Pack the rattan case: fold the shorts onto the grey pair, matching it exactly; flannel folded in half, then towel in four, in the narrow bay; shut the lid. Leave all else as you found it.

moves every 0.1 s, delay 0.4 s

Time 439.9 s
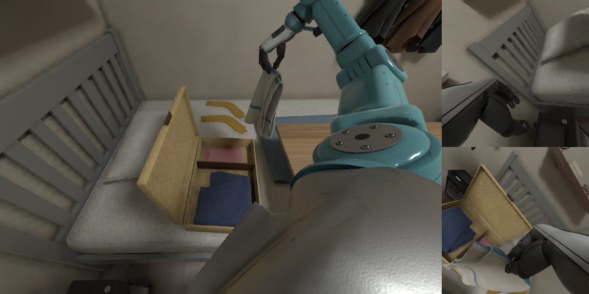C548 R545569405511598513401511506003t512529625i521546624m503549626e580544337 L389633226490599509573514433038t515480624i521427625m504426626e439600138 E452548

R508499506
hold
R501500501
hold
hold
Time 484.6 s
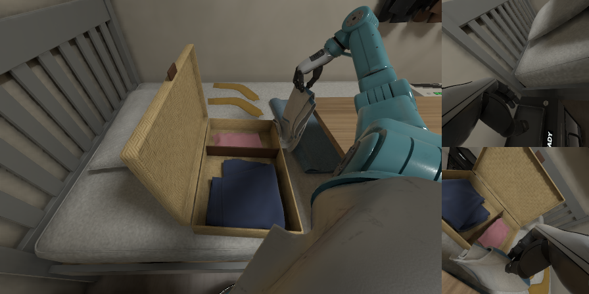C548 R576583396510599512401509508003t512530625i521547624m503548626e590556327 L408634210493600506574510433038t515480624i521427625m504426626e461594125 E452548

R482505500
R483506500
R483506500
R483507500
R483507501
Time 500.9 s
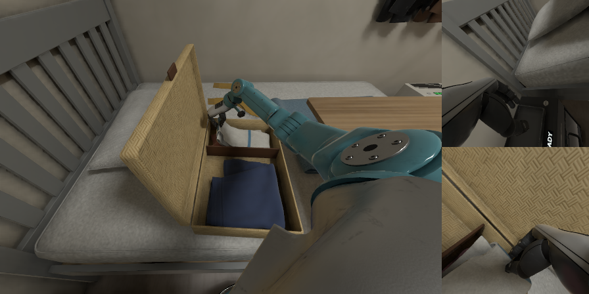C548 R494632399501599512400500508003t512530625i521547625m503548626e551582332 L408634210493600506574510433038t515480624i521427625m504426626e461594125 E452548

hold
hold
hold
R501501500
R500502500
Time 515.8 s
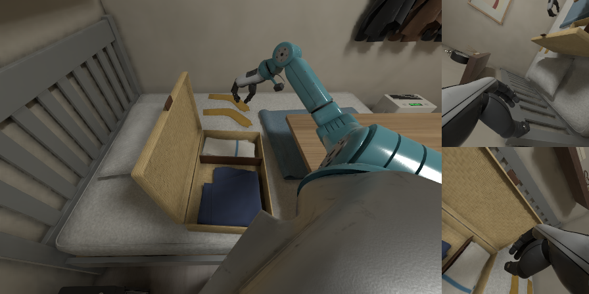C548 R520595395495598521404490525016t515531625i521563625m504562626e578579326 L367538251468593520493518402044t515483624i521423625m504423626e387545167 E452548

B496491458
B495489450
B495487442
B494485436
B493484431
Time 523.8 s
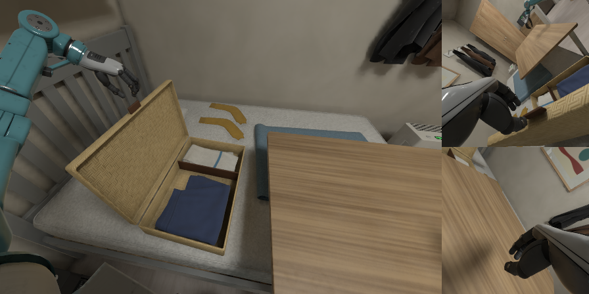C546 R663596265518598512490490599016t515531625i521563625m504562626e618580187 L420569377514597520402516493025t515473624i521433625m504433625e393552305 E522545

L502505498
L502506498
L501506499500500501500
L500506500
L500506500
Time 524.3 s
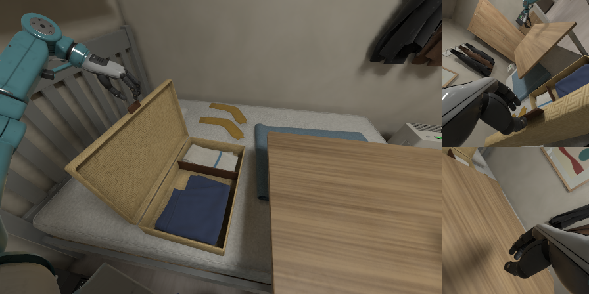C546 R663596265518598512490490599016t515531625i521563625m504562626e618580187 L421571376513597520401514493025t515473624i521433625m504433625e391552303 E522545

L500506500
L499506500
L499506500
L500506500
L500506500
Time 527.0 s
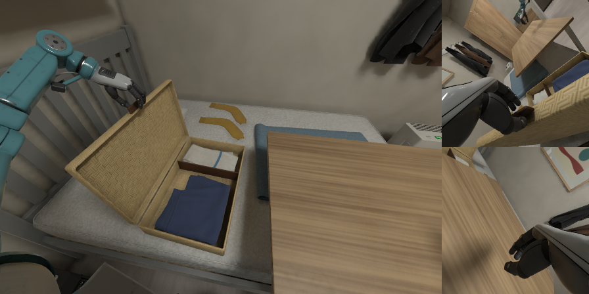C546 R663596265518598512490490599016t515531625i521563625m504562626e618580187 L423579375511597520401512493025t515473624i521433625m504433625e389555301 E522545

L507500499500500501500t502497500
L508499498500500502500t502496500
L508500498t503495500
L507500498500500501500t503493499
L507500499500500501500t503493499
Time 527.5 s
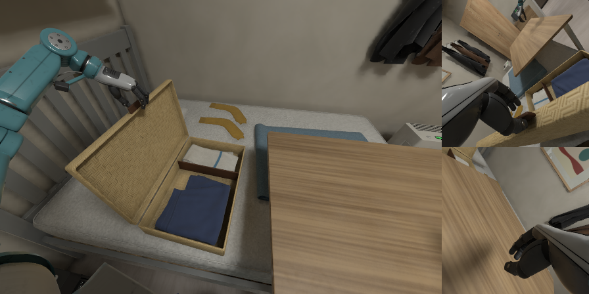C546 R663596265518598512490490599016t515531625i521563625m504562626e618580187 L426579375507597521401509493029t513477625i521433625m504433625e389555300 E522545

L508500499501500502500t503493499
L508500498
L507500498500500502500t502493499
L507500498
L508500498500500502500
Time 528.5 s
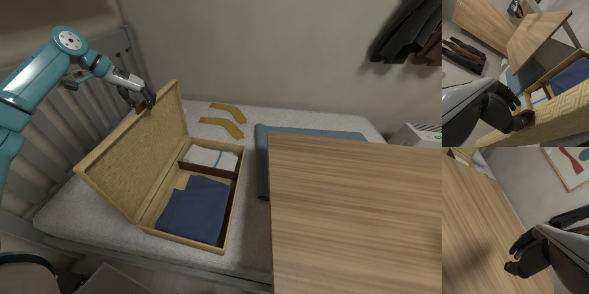C546 R663596265518598512490490599016t515531625i521563625m504562626e618580187 L432579373501597522400502493025t515473625i521433625m504433625e389555300 E522545

L508500498500500502500
L508500498t501497499
L507500499501500502500
L507501499
L507500498500500501500
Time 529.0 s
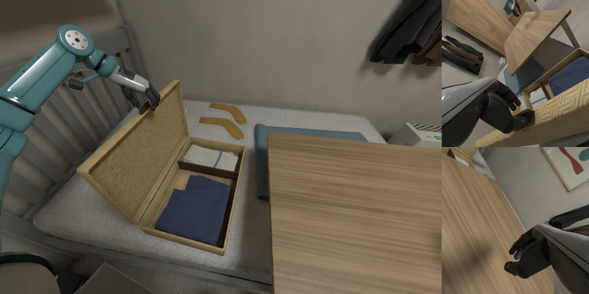C546 R663596265518598512490490599016t515531625i521563625m504562626e618580187 L435579372498597522400499493024t516473624i521433625m504433625e390556301 E522545

L507500498500500502500
L507501499t501497499
L508501498500500502500
L508501498
L508501498501500502500
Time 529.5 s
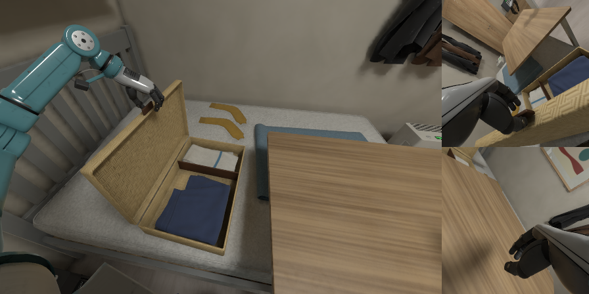C546 R663596265518598512490490599016t515531625i521563625m504562626e618580187 L438579372495597523400497493025t515473624i521433625m504433625e391556302 E522545

L507501499
L507501498500500501500t501496500
L507501498500500502500
L507501499
L507501499500500502500
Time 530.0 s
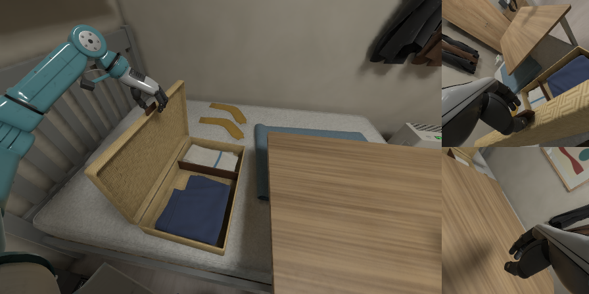C546 R663596265518598512490490599016t515531625i521563625m504562626e618580187 L441579371491597524401493493026t515474624i521433625m504433625e392556302 E522545

L507501499
L507501498500500502500
L507501498
L507501499501500502500
L507501499
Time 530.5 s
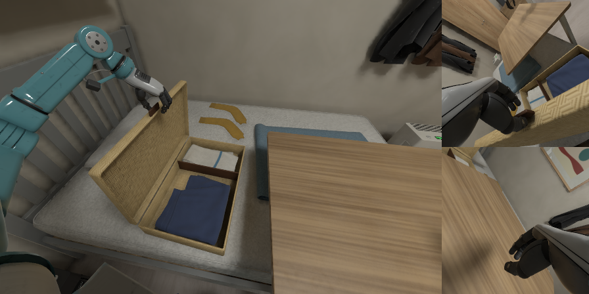C546 R663596265518598512490490599016t515531625i521563625m504562626e618580187 L444580370488596524401490492025t515474624i521433625m504433625e393556304 E522545

L507501499500500502500
L507501498
L507502498500500502500
L506502498
L506501499501500502500
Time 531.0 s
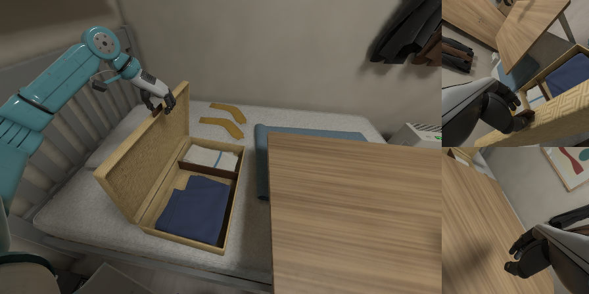C546 R663596265518598512490490599016t515531625i521563625m504562626e618580187 L447580370485596525401487492025t515474624i521433625m504433625e394557305 E522545

L507501499
L507502499500500502500
L506502499500500502500
L506502499500500502500t501497499
L507502498
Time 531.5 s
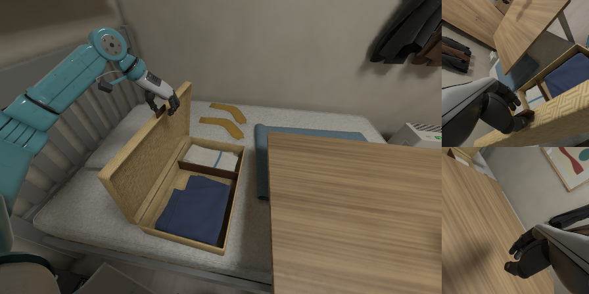C546 R663596265518598512490490599016t515531625i521563625m504562626e618580187 L450581369482595525402484492025t515474624i521433625m504433625e396557306 E522545

L507502498500500502500
L507502499
L506501499501500502500
L506501498
L506502498500500502500
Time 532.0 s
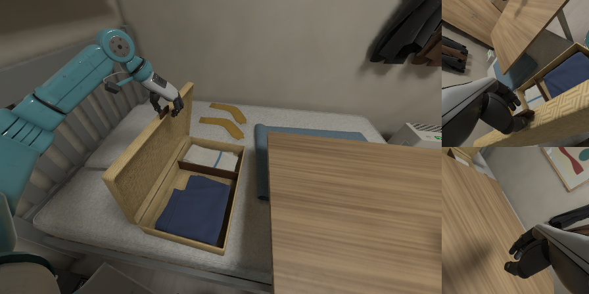C546 R663596265518598512490490599016t515531625i521563625m504562626e618580187 L453582368479594525402480492025t515474624i521433625m504433625e398558307 E522545

L507502499500500502500e503497502
L507502499
L506501499500500501500t501497500
L506502498500500502500
L506502498
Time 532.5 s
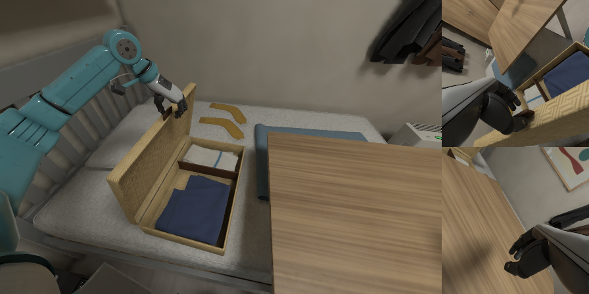C546 R663596265518598512490490599016t515531625i521563625m504562626e618580187 L456582367476593526403477492025t515474624i521433625m504433625e400558308 E522545

L506502498500500501500
L506502499500500501500
L506503499
L506503499
L506503499
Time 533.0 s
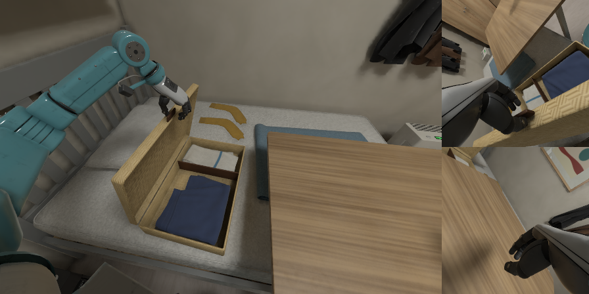C546 R663596265518598512490490599016t515531625i521563625m504562626e618580187 L459583367473593526404474492026t515474624i521433625m504433625e402558310 E522545

L506502499
L506502499t500496499
L506503499
L506503499
L505503499
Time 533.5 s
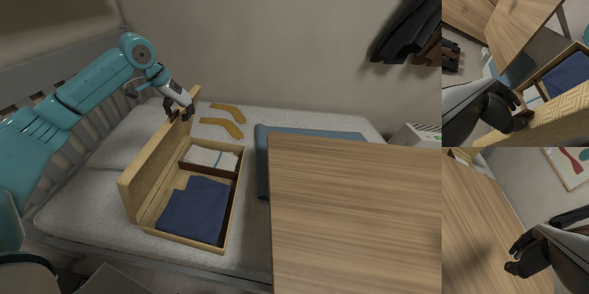C546 R663596265518598512490490599016t515531625i521563625m504562626e618580187 L462585366472592526404473492025t515474625i521433625m504433625e403559311 E522545

L505503499
L504502499t500498500
L503502500
hold
hold
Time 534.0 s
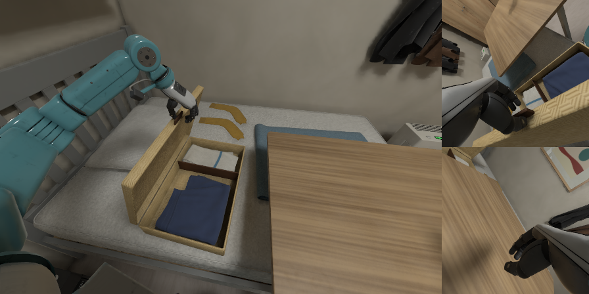C545 R663596265518598512490490599016t515531625i521563625m504562626e618580187 L465586366472592526404473492024t515473624i521433625m504433625e405559311 E522545

Lt501497500
L501502500
L503502500500500501500
L504503499500500502500t501497499
L505503499
L505503499500500501500
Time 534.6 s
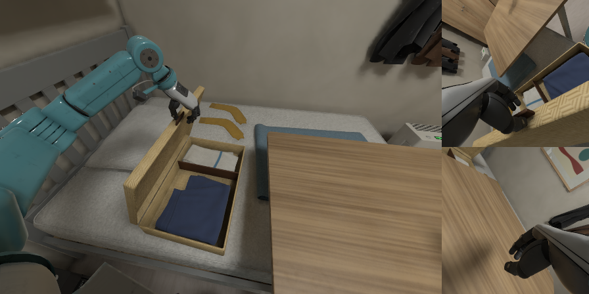C545 R663596265518598512490490599016t515531625i521563625m504562626e618580187 L466586365472592526404473492025t515474625i521433625m504433625e406560312 E522545

L506503499500500502500
L506503499t501498500
L506503498500500502500
L505503498500500502500
L506503499
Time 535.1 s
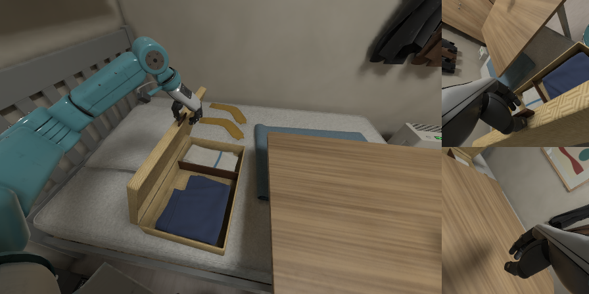C546 R663596265518598512490490599016t515531625i521563625m504562626e618580187 L468587365469591527405471492025t515473624i521433625m504433625e407560313 E522545

L506503499500500501500
L506503499500500502500
L506504498500500502500
L506503499500500502500t502497499
L505503499
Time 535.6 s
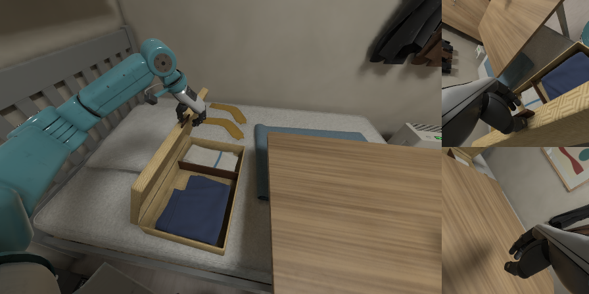C546 R663596265518598512490490599016t515531625i521563625m504562626e618580187 L471588364467590526406468492026t515474625i521433625m504433625e410560314 E522545

L505503499500500502500
L506503498
L506503498501500502500
L506503498
L506503498500500501500t501498500
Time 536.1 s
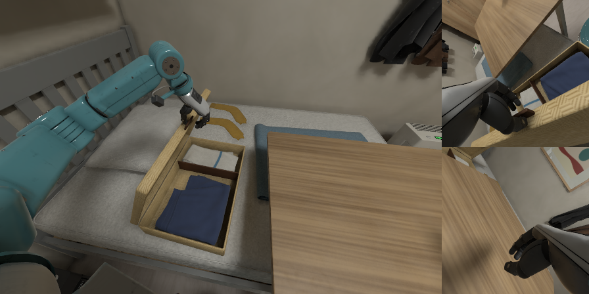C546 R663596265518598512490490599016t515531625i521563625m504562626e618580187 L474589363464589526407464492025t515473624i521433625m504433625e413561315 E522545

L506503499500500502500
L506503499
L506504499501499502500
L505504499
L505503499500500502500
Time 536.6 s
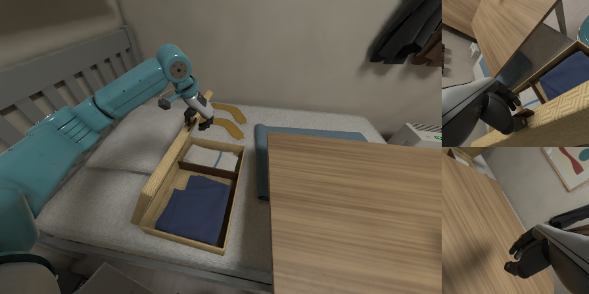C546 R663596265518598512490490599016t515531625i521563625m504562626e618580187 L476591362461588527408462492025t515474624i521433625m504433625e416561316 E522545

L505504499500500502500
L506504498500500502500
L506504498
L505504499500500501500
L505504499501500502500
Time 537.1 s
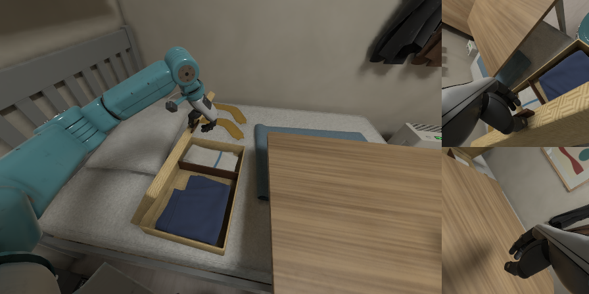C546 R663596265518598512490490599016t515531625i521563625m504562626e618580187 L479592362457586527410458491025t515474624i521433625m504433625e419562317 E522545

L505504499501500502500
L505504499500500502500
L505504499500500502500
L505504499
L505504499500500501500t500498500
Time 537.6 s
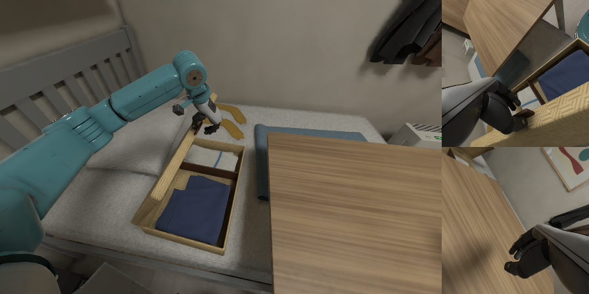C546 R663596265518598512490490599016t515531625i521563625m504562626e618580187 L482594361455585528411455490025t515474624i521433625m504433625e422562318 E522545

L505504499500500502500
L505504499501500502500
L505504499501500502500
L505504499
L505504499500500501500
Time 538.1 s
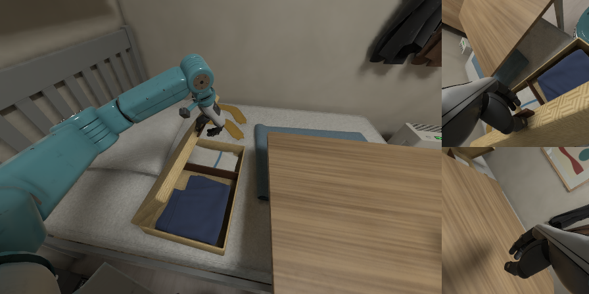C546 R663596265518598512490490599016t515531625i521563625m504562626e618580187 L484596361452583528412453490025t515474624i521433625m504433625e425563318 E522545

L505505499500500502500t501498499
L505505499
L505504499501500502500
L505504499
L505504499500500501500
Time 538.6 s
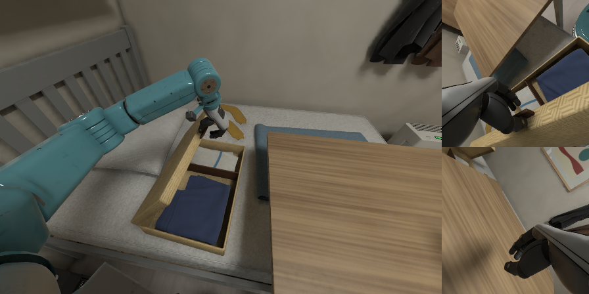C546 R663596265518598512490490599016t515531625i521563625m504562626e618580187 L487598360449581529414450490025t515474625i521433625m504433625e428563319 E522545

L505504499500500501500
L505504499500500502500
L505504499
L505504499500500501500t501498500
L505505499501500501500
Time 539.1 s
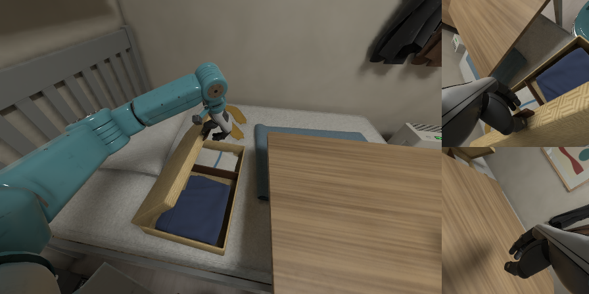C546 R663596265518598512490490599016t515531625i521563625m504562626e618580187 L489600359447580529416447490025t515474624i521433625m504433625e431564319 E522545

L505505499501500502500
L505505499
L504504499500500501500t500498500
L504504499500500501500
L504505499500500502500
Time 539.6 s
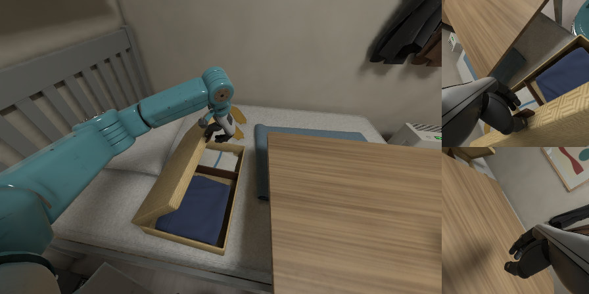C546 R663596265518598512490490599016t515531625i521563625m504562626e618580187 L492602359445578530417445489025t515474624i521433625m504433625e434565320 E522545

L505505499
L505505499500500501500
L504505499500500501500
L504505499
L504505499501499501500
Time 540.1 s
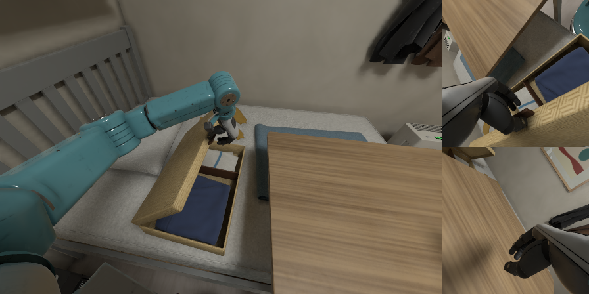C546 R663596265518598512490490599016t515531625i521563625m504562626e618580187 L494604358442576530419443489025t515473624i521433625m504433625e437565320 E522545

L504505499501499502500
L504505499500500502500
L504505499
L504505500500500501500t501499500
L504505500
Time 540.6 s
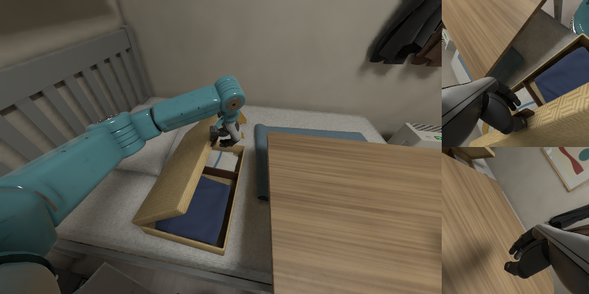C546 R663596265518598512490490599016t515531625i521563625m504562626e618580187 L496606358440575530420441488025t515473624i521433625m504433625e440566320 E522545

L504505499500500501500
L504505499t501499500
L504505499500500501500
L504505499501500501500
L504506499501500501500
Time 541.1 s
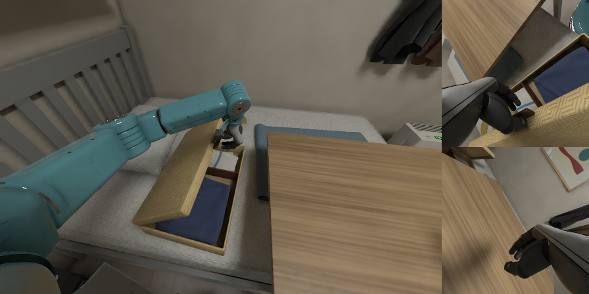C546 R663596265518598512490490599016t515531625i521563625m504562626e618580187 L498608357438573530422439488025t515473624i521433625m504433625e443567319 E522545

L504506499500500501500
L504505499500500501500
L503505500500500501500
L503505499500500501500
L503505499500500501500
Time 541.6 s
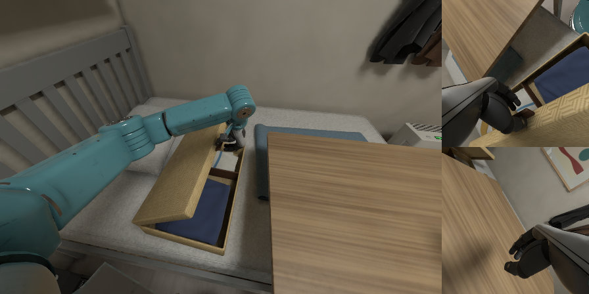C546 R663596265518598512490490599016t515531625i521563625m504562626e618580187 L500611357437572530423438487025t515474624i521433625m504433625e446568319 E522545

L503505500
L501503500
Lt501499500
hold
hold
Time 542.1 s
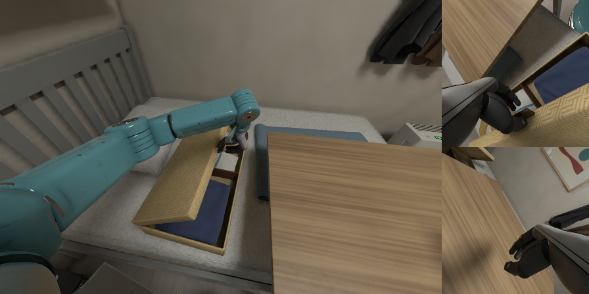C546 R663596265518598512490490599016t515531625i521563625m504562626e618580187 L502613356436570530424436487025t515474624i521433625m504433625e448568319 E522545

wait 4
L500501500500500501500t501500500
L502502500
L504503500501500502500
L505504499501500503500
L505504499501499503500
L506504499501500503500
L506504499501500502500
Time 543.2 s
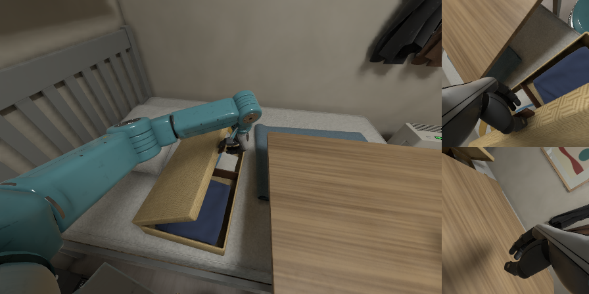C546 R663596265518598512490490599016t515531625i521563625m504562626e618580187 L503613356435569530425435487025t515474624i521433625m504433625e450568318 E522545

L505505499501500502500
L504505499501500502500t500498499
L504505499
L504505499500500502500
L504506499500500502500
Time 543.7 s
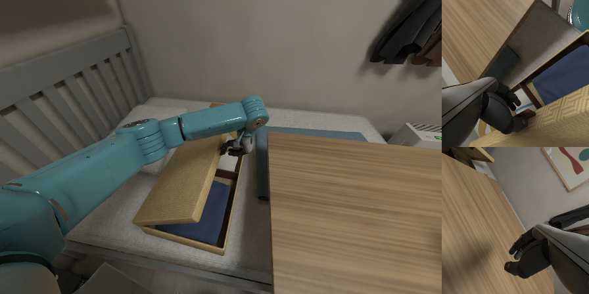C546 R663596265518598512490490599016t515531625i521563625m504562626e618580187 L505615356431565531429431486026t516475625i521433625m504433625e455569318 E522545

L504505499501500502500t500498500
L503505500501500502500
L502504500
L502504499500500501500
Lt500498500
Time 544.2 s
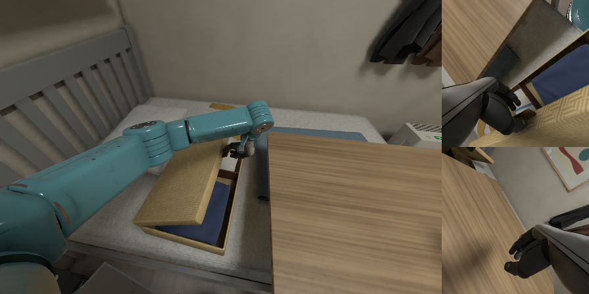C546 R663596265518598512490490599016t515531625i521563625m504562626e618580187 L507618355429563531431429485026t515474624i521433625m504433625e458569317 E522545

L500501500
Lt500498500
hold
hold
hold
